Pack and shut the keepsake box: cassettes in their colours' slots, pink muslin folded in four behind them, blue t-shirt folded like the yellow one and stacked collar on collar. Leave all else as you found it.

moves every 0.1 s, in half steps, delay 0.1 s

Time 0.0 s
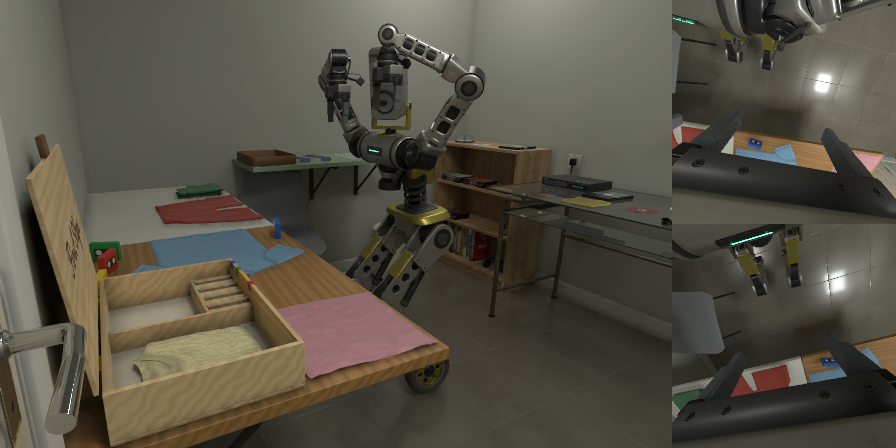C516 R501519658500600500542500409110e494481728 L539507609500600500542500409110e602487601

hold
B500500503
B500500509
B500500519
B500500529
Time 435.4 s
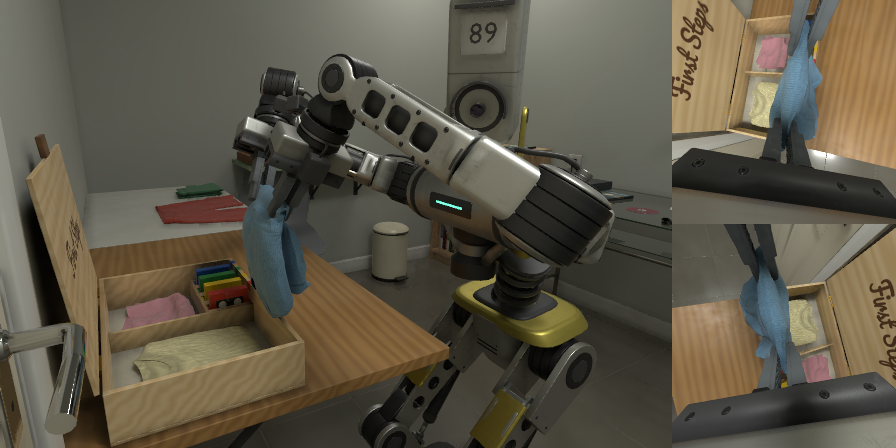C516 R466541431486586451416463461008e474523525 L477541409453585522584537539008e553527356

hold
hold
hold
hold
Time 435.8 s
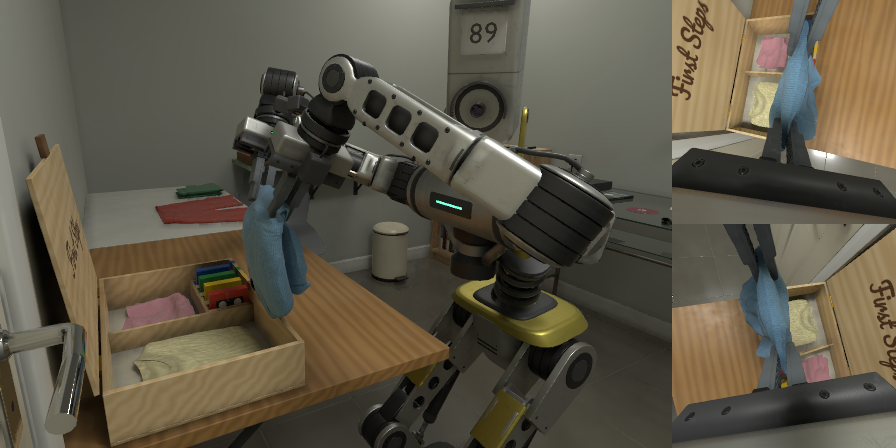C516 R466541431486586451416463461008e474523525 L477541409453585522584537539008e553527356

hold
hold
hold
hold
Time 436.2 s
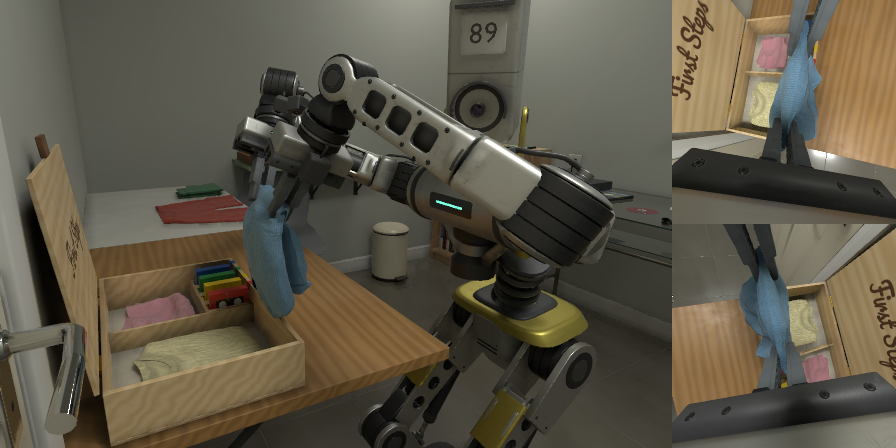C516 R466541431486586451416463461008e474523525 L477541409453585522584537539008e553527356

hold
hold
hold
hold
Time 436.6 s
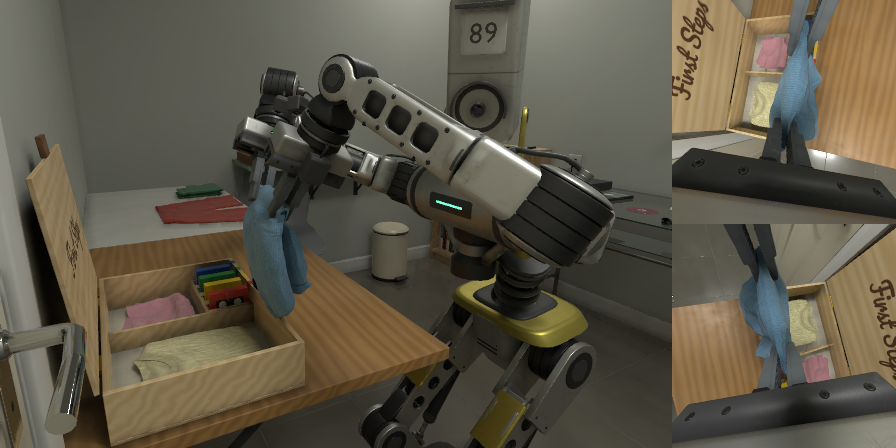C516 R466541431486586451416463461008e474523525 L477541409453585522584537539008e553527356

R495500496499500502500 L495498496499500502500
R488498492498500506500 L488498492498500506500
R479498487496500507500 L479498487496500507500
R473496485495500509500 L474498483495500509500
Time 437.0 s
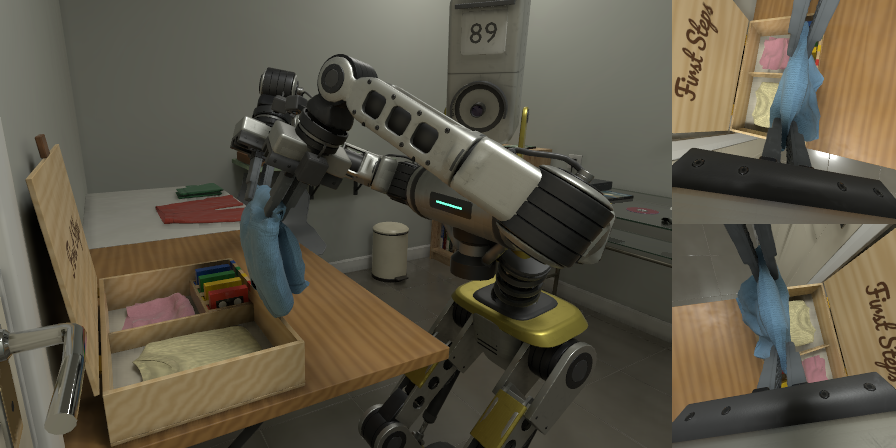C516 R463541429482584449417459461008e474523524 L474541406449584520583541539008e553528356

R466496481494500513500 L466496481494500513500
R462496475491502516500 L461496477492500516500
R458498474490502518500 L458496476490502518500
R458498476492500518500 L456496473491500516500
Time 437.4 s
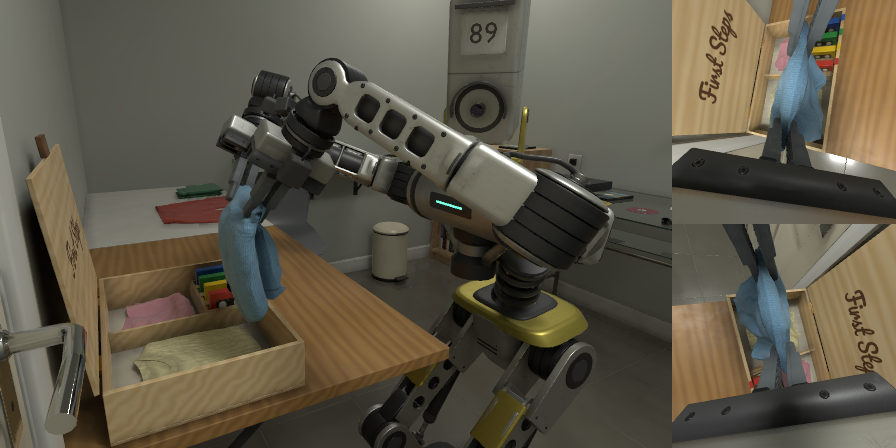C516 R454540424472578444423447464008e473524522 L465540401440578515577553535008e552529357

R458496476492500516500 L458496474492500516500
R458496476491500516500 L458498476492500516500
R456500475491500516500 L458500476492500516500
R456502475492500516500 L456502475492500516500
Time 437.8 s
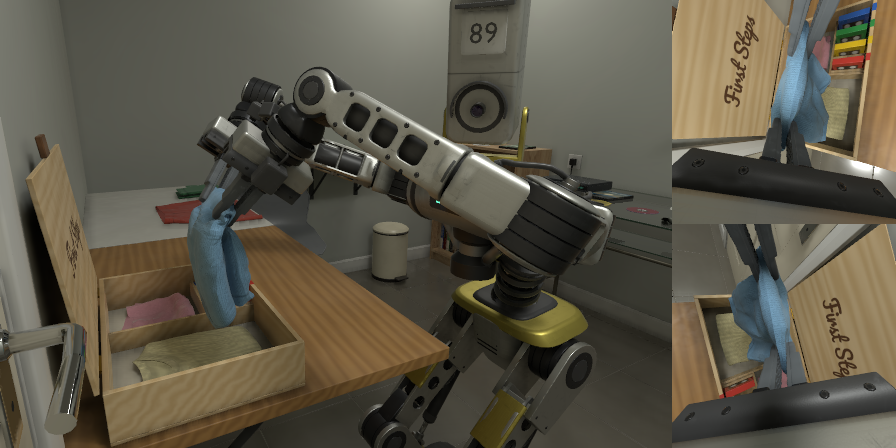C516 R444540419463571440430436468008e472526519 L455540396431571511570563532008e551531357

R456506475492500516500 L454506472492500516500
R454510474492500516500 L456510475492500516500
R456514475491500516500 L457514477492500516500
R459516476491500516500 L459516478492500516500
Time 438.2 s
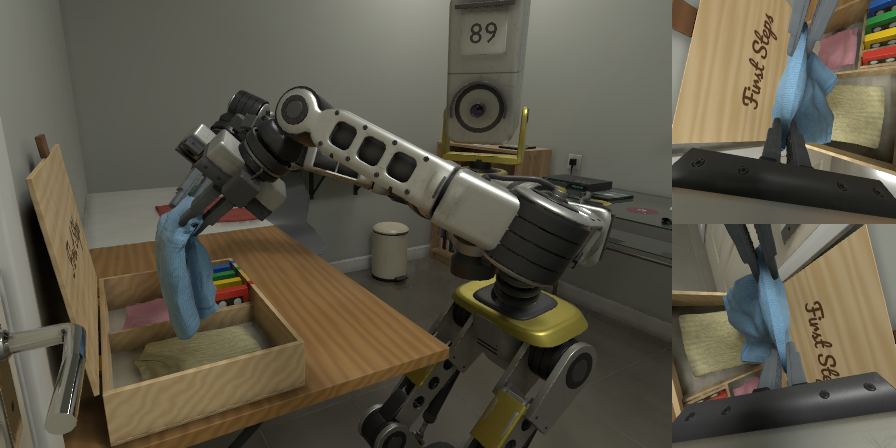C516 R436542414456563436437428471008e471529516 L446542391423564508563572529008e549534357

R464518482493502515500 L463518479493500515500
R467520485494502513500 L468520483494500513500
R473526487494500511500 L473526487494500511500
R477532488495500509500 L477532488495500509500
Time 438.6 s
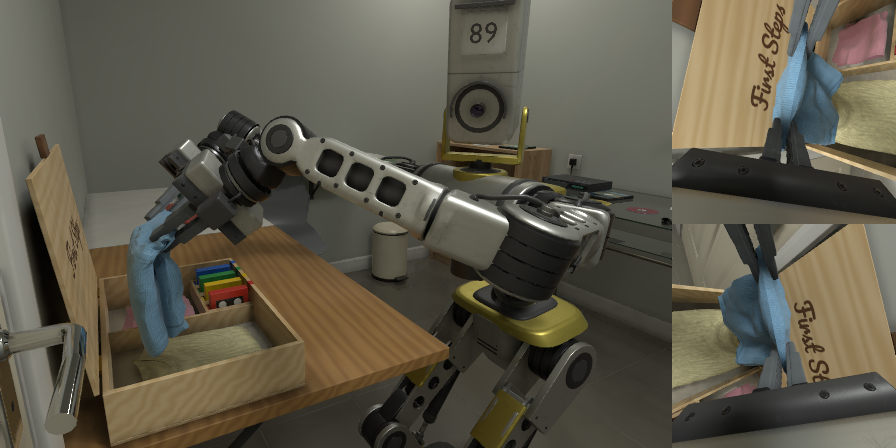C516 R428547410450556434444421475008e470533515 L439547387418556505556579525008e547538358

R482534490496500507500 L482534490496500507500
R487530494496500505500e497512501 L488530492498500506500
R492524498499500504500 L493524496498500506500
R494516498499500504500 L494516498
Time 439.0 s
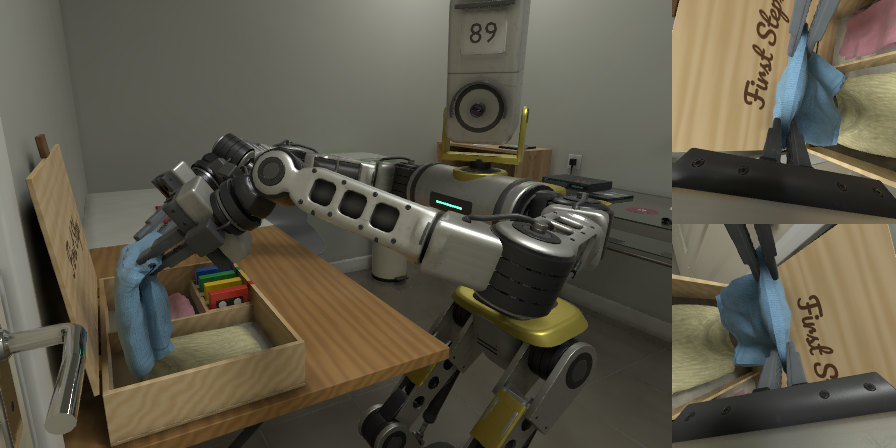C516 R425554408448552432448418476008e469536515 L436554385415552504552582523008e547543357

R498510499 L496510499
hold
R500500500
hold
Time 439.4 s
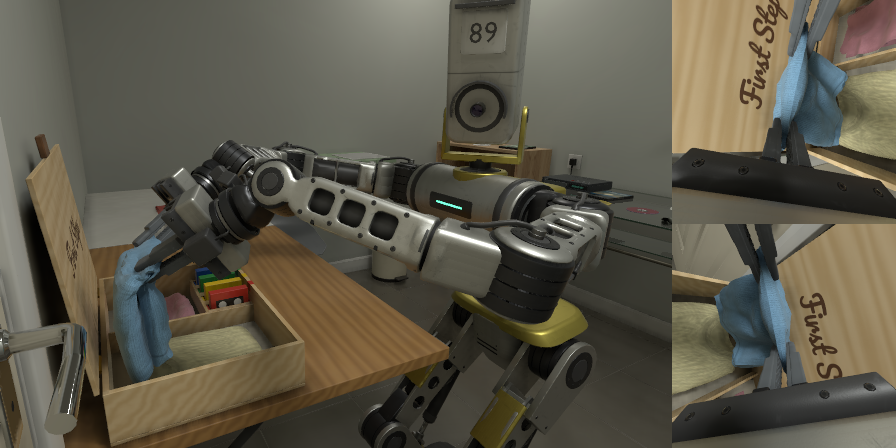C516 R425555408448552432448417477008e469537515 L435555385415552504552582523008e547543357

hold
hold
L502498501
hold
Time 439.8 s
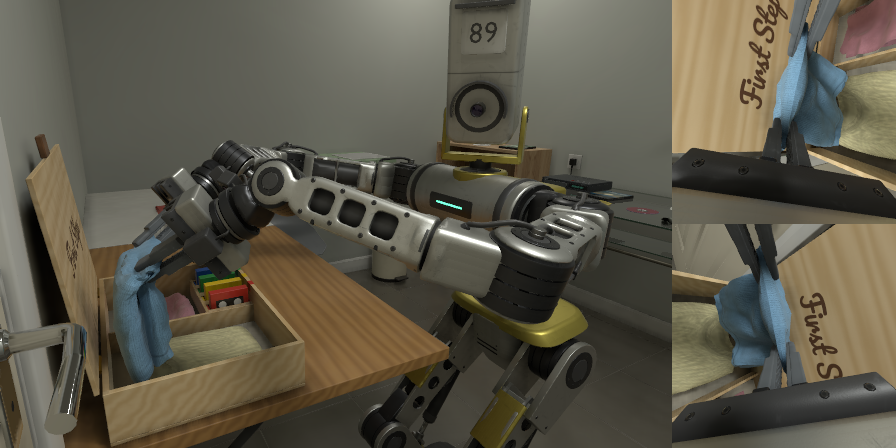C516 R425555408448552432448418477008e469537515 L436555385415553504552582523008e547543357

hold
hold
hold
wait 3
R496500499 L498502499
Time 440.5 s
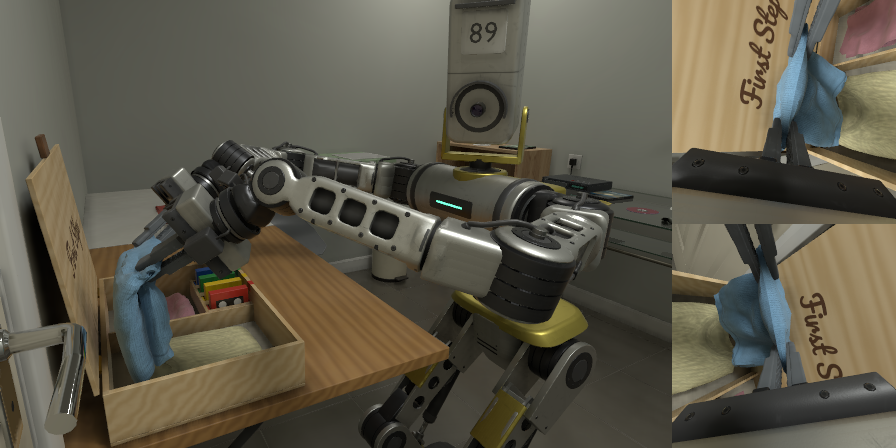C516 R425555408448552432448418477008e469537515 L436555385415552504552582523008e547543357

R494502498 L494504498
R491506495 L491506495
R489508494 L489506494
R487510494 L487510494
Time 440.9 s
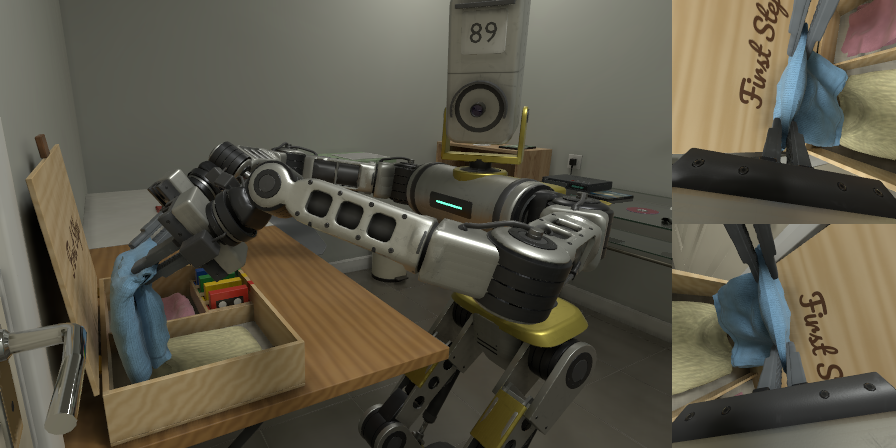C516 R423556407448552432448418477008e469538514 L434556384415552504552582523008e546544358

R487512496 L485512493
R489514496 L487514496499498502500
R490516497 L490516497
R495518496 L496520499500500500500
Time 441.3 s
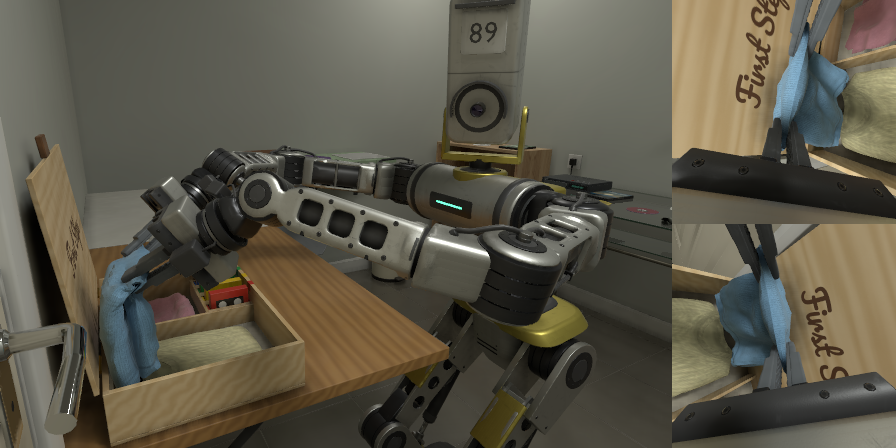C516 R420559406448552432448418477008e469540512 L431559383415552503551583523008e545545359

R499520497501498498500 L499520497
R500520500 L501520498501500498500
R500522500 L500522500
R502522501501502498500 L501522503501500498500
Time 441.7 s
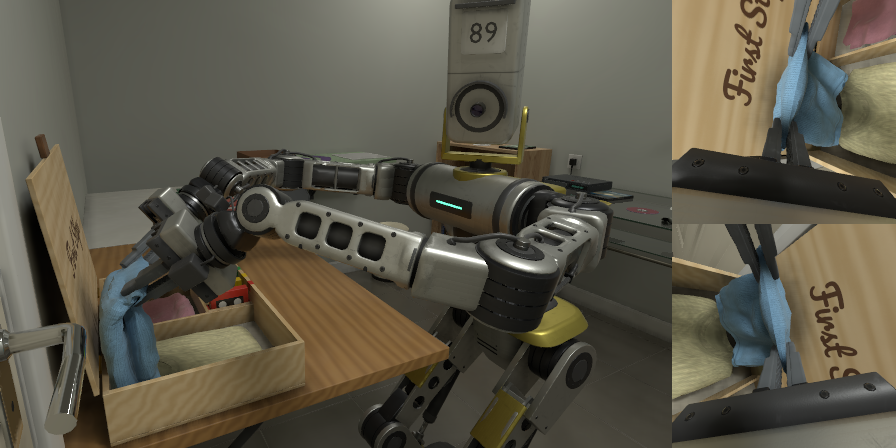C516 R420564406449553432448418476008e469542512 L431564383415553503552582524008e545548359

R504518501 L503518503501500498500
R511514506501500498500 L510514503501500496500
R516512509501500496500 L516514508
R520510511503500497500 L520512509501500496500
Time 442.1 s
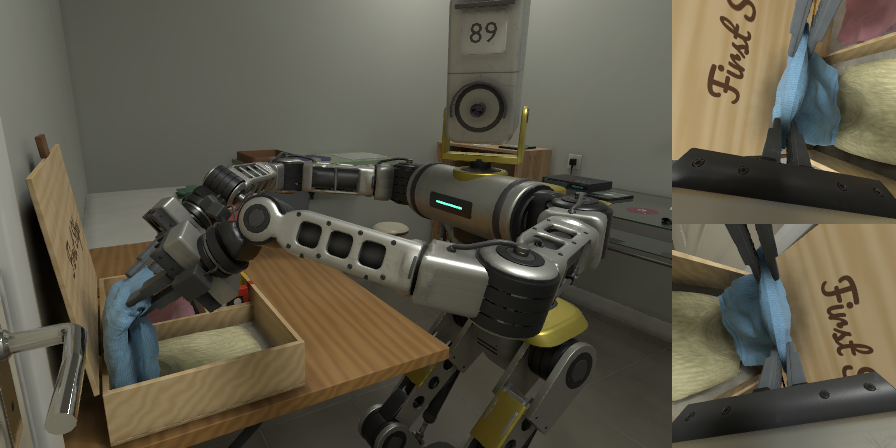C516 R423567407450555433445420475008e469543513 L434568385417555504554580525008e546549358

R522508511503500497500 L522510509
R520506511501500496500 L520506511503500497500
R518506508501500496500 L518506510
R518506508501500496500 L518504510501500496500
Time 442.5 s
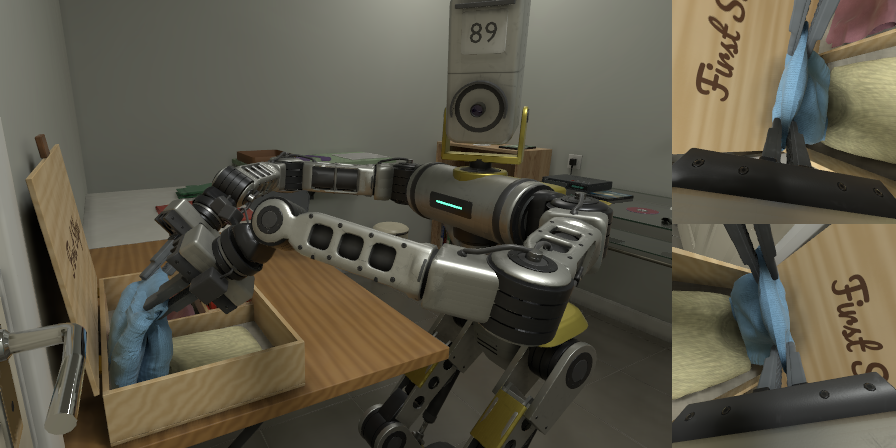C516 R427569409451557434444422474008e469543516 L437569386418557505556579526008e548549356

R520504509 L520506509
R518504510501500496500 L520504509501500498500
R516504509 L518504508501500496500
R515502507503500499500 L514500509
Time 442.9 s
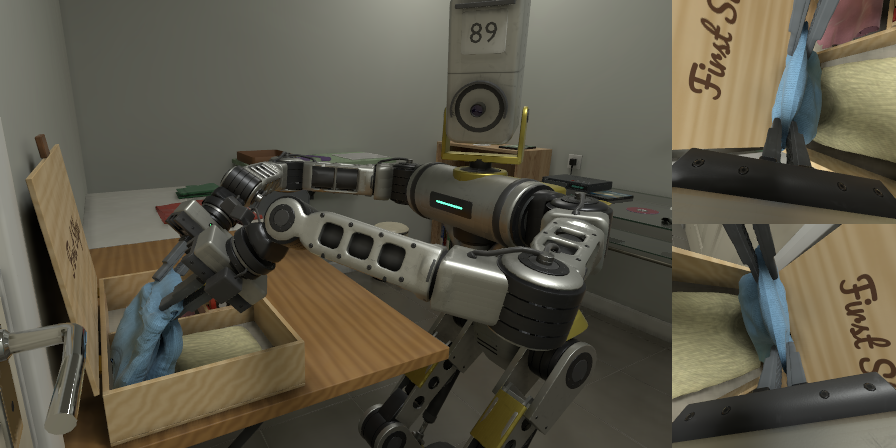C516 R431570412453559434442423474008e469543518 L442570389420559505558577527008e550549355

R513500506 L511500506501500498500
R510500503501500498500 L509500505
R508500502 L507500504
hold
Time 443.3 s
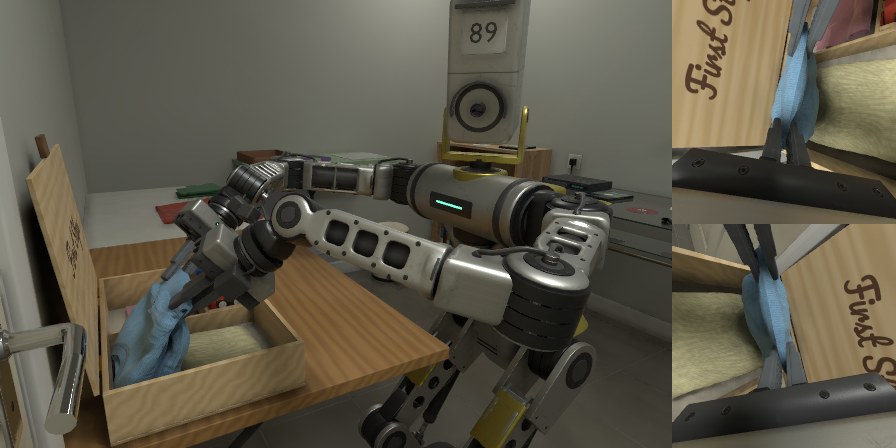C516 R433570412453560435441424473008e469543519 L444570390420560505559576527008e551549354

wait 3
L500500500
hold
Le501492498
R503502503 L504502501501500498500
R507504504501500498500 L508504502
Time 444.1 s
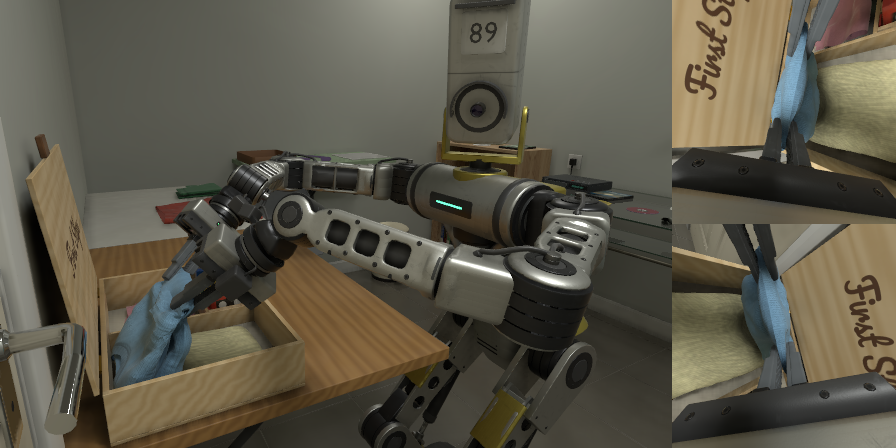C516 R433570412453560435441424473008e469543520 L444570390420560505559576527008e551548354

R509508505 L509506505503500499500
R511510506501500496500e501494509 L511510506503500497500
R514512509501500496500 L516512509501502496500
R518512510501500496500 L518514510501502496500
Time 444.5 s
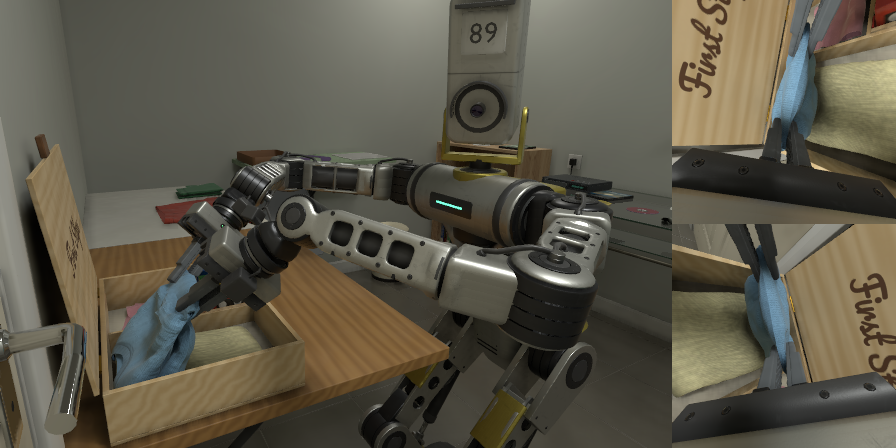C516 R436572414454561435439426472008e469543521 L447572391422562507561574528008e553549353

R520516511504500495500 L518516508504500495500
R518516510504498495500 L518516510504500495500
R518516510502498494500 L518516510502500494500
R516518509502500494500 L518516510502500494500
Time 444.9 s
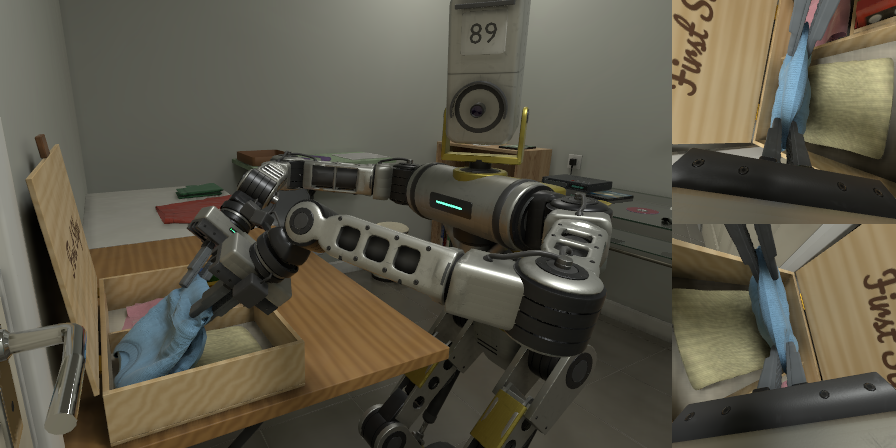C516 R440576416458564436437429470008e469544523 L451576393424565508564571529008e554550352

R516518508504500493500 L516518508504500493500
R518518508504500493500 L518518508504500493500
R518518508502500492500 L518518508502500492500
R518518510502500492500 L516518508502500492500
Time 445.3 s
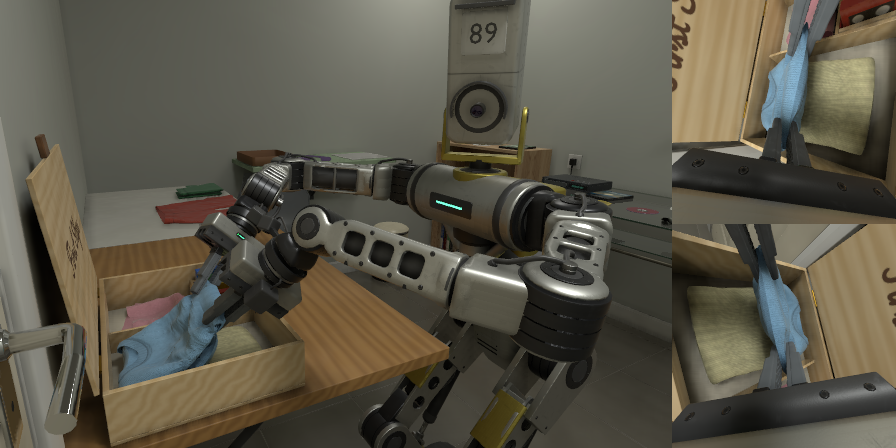C516 R443579418460567438434432469008e469545524 L454579395427568510567568531008e555551351

R516518509504500493500 L516518509504502493500
R516518508504500493500 L516518509504502493500
R516518508504500493500 L516518508502500492500
R516518509505500491500 L516518508503500490500
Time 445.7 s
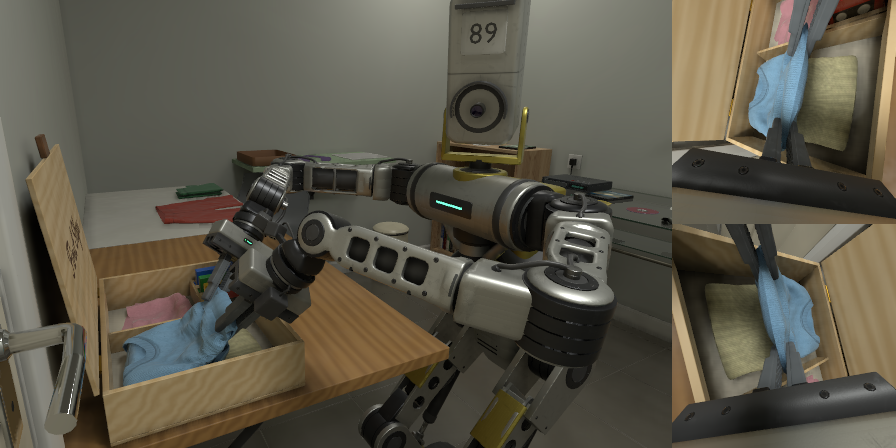C516 R447583420464571440430437467008e469546525 L458583397431571512570563532008e556552351

R516518508505500491500 L516518508505500491500
R515518507503500490500 L516518508505500491500
R513516506502500492500 L513516506504500493500
R511512506504500495500 L509512505502500494500
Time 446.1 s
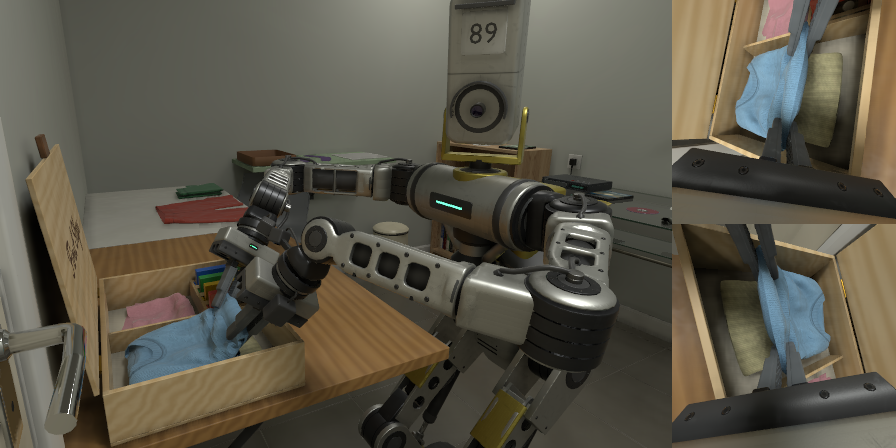C516 R451587422469575442426443465008e469547526 L462588399436575514575557535008e557553351

R510510503 L508508502501500496500
R506506502501500496500 L505506504501500496500
hold
hold
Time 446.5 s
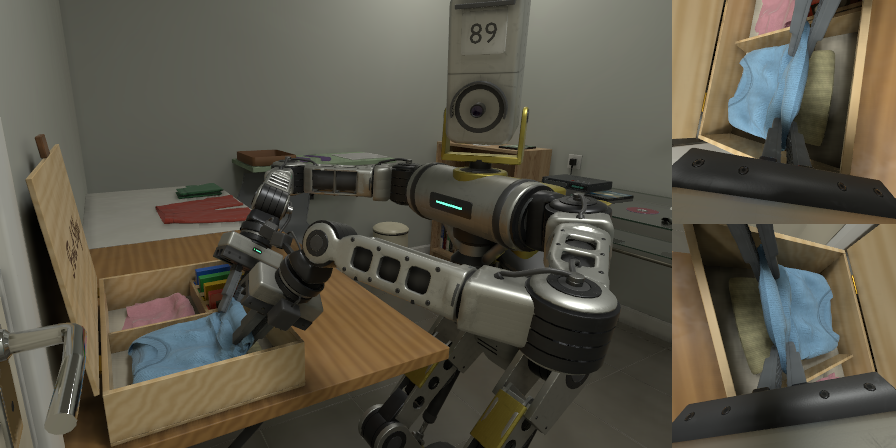C516 R452589422471577443424445464008e469547526 L463589399438577515576555535008e557554351

hold
R503500499 L504500499
R506500500499500502500 L506500500499500502500
R509500499 L508500501
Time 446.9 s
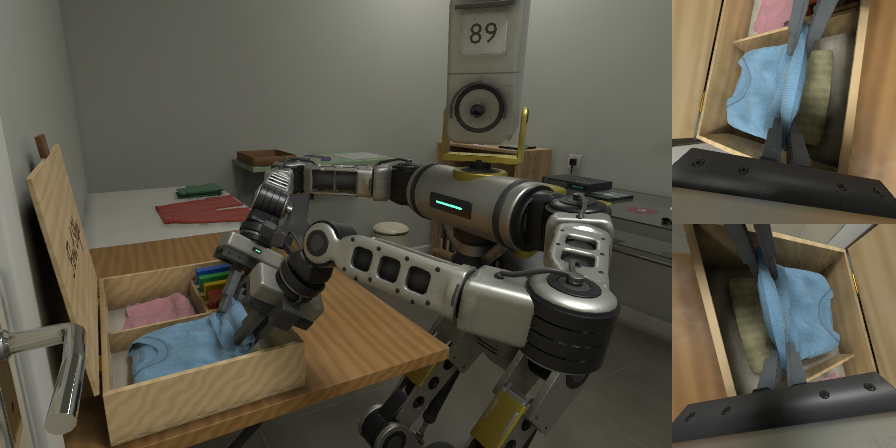C516 R453589422470577443425444465008e469547526 L464589399437576515576555535008e557554350

R508500501499502502500 L508500501499500502500
R509500499 L507500498
R508500501 L506500500499500502500
L504500499
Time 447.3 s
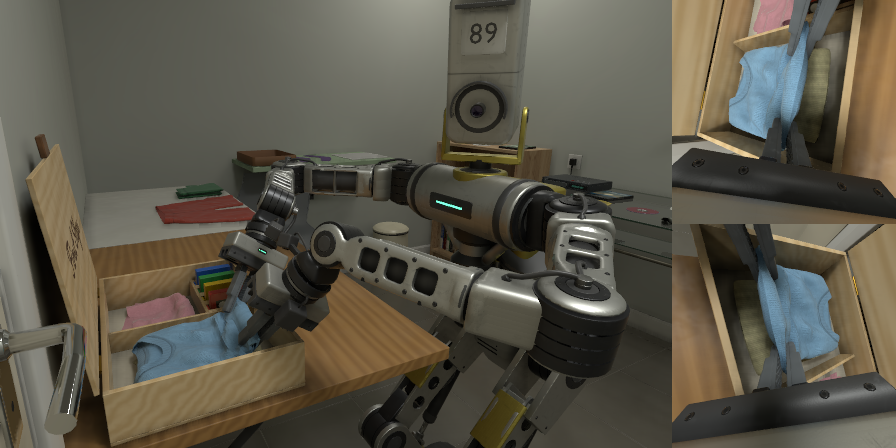C516 R455589422469576443425444465008e469547526 L465589399436575514575557535008e559554350

hold
L500500500
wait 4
R502500501
hold
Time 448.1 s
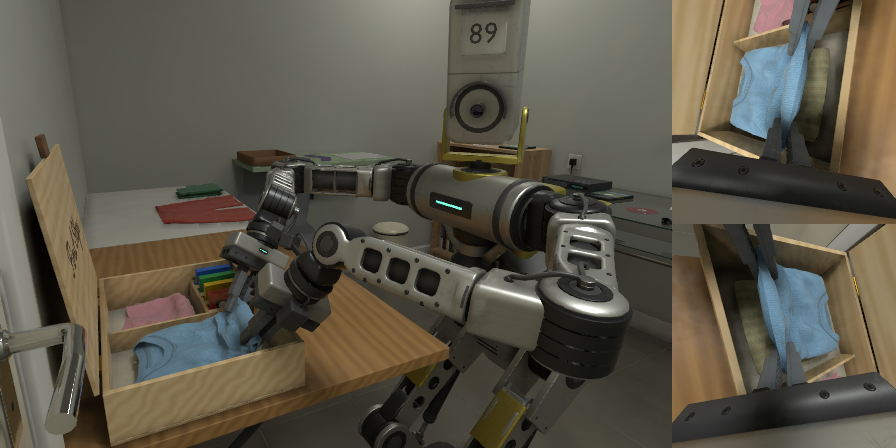C516 R455589422469576443425444465008e469547526 L465589399436575514575557535008e559554349

hold
hold
R498498499500500500505 L498498499500500500505
R495496496499500502515 L494496498500500500515
R493496496 L492494498
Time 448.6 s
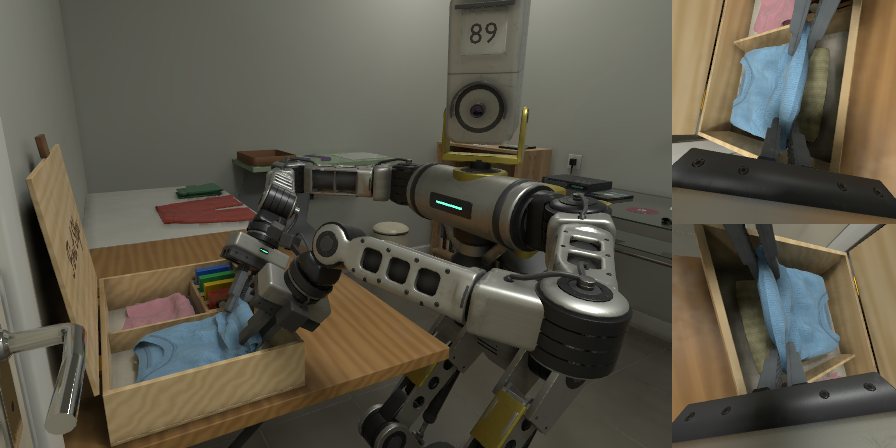C516 R454588422469576443425443466023e469547525 L465589399436575514575557535023e559554350

R491496495500498500511 L493494496500500500511
R490494497 L492494498
R492494498 L494496498
L496498499
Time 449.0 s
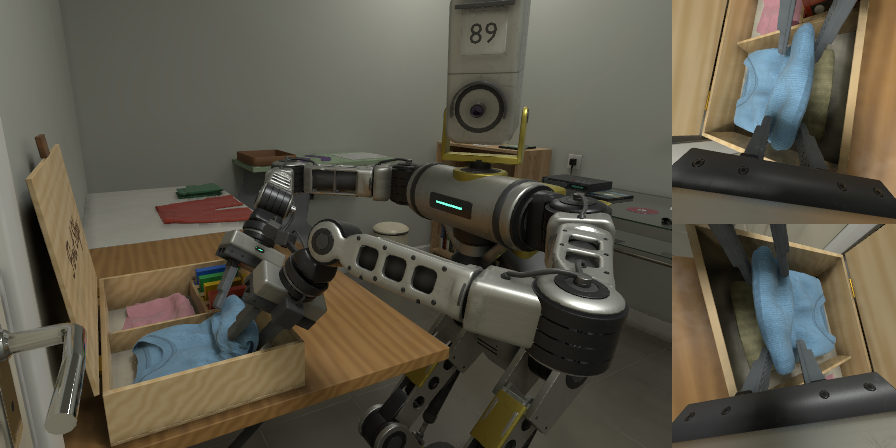C516 R452587421469576443426443465034e469546525 L463587398436575514575557535034e558553350

hold
hold
hold
R503496503 L506496500
